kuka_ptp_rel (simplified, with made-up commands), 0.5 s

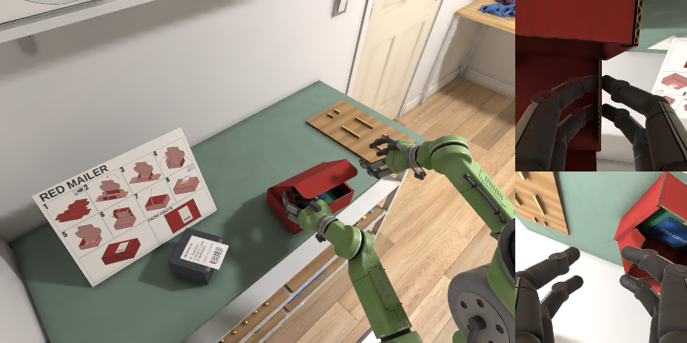R joints -9 -49 63 106 14 -87 -79, 498 -184 995, 75 -8 -65, -20 92 -35, 44, tips 19 -30 147, 18 30 146, -18 30 147, -18 -30 146. L joints -22 -15 9 108 -21 -38 -47, 581 70 922, 96 -9 -28, 8 100 -4, 0, tips 18 5 145, 18 -8 146, -18 -7 146, -18 6 146. Torso joints 711. Base. Camera 161 537 1703, 53 -43 -73, -63 -77 0

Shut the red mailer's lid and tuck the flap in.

R: PTP_REL {A1 -1.79, A2 8.63, A3 15.85, A4 -16.90, A5 15.96, A6 -28.68, A7 -7.85}
R: GRIP(43.9)
L: SET_index({index_x 0.0, index_y -0.1, index_z 1.0})
L: SET_middle({middle_x 0.0, middle_y 1.1, middle_z -0.7})
